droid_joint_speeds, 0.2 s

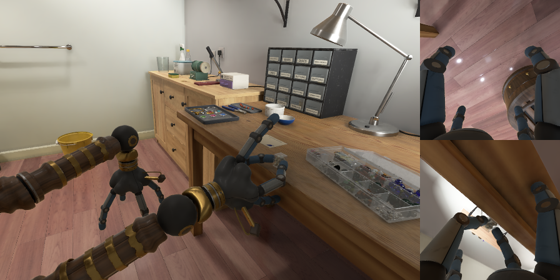R joints -13 5 25 106 23 -11 -115, 825 -372 775, 98 -14 17, 15 99 -2, 20, tips 0 -20 178, 121 0 175, 0 19 178, -121 0 174. L joints -79 44 87 99 -45 -98 75, 586 22 497, 0 0 -100, 0 -100 0, 195, tips 0 110 179, 110 0 179, 0 -110 179, -110 0 179. Torso joints 92. Camera 345 -670 1051, 60 70 -37, 76 -65 1

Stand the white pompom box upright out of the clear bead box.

[0.01, 0.00, -0.01, -0.01, 0.02, 0.02, -0.02, 0.98, 0.000, 0.000, 0.000, 0.000, 0.000, 0.000, 0.000, 0.000, 0.000, 0.000, 0.000, 0.000, 0.00, 0.00, 0.00, 0.00, 0.00, 0.00, 0.00, 0.00, 0.000, 0.000, 0.000, 0.000, 0.000, 0.000, 0.000, 0.000, 0.000, 0.000, 0.000, 0.000, 0.000]
